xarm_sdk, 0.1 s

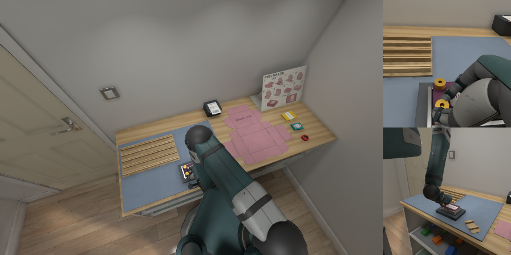R 230 345 69, -21 56 -80, 94 34 -1, 0, tips 17 37 123, 16 59 125, 7 45 63. Base. Head 26 57. Camera 2 205 1023, 48 24 -84, 44 -90 0
arm.set_servo_cartesian([230.4, 344.9, 68.7, -179.5, -36.4, 109.5])
arm.set_gripper_position(4)
arm.move_thumb(17.2, 36.6, 123.3)
arm.move_index(16.1, 59.2, 124.6)
arm.move_middle(6.6, 44.8, 63.1)
base.move(0.0, 0.0, 0.0)
head.move(26.1, 57.3)

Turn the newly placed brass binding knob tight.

arm.set_servo_cartesian([230.2, 342.5, 68.5, -179.6, -36.3, 109.9])
arm.set_gripper_position(0)
arm.move_thumb(15.6, 36.0, 123.8)
arm.move_index(15.6, 59.2, 125.0)
arm.move_middle(6.5, 44.6, 63.2)
head.move(26.0, 57.3)
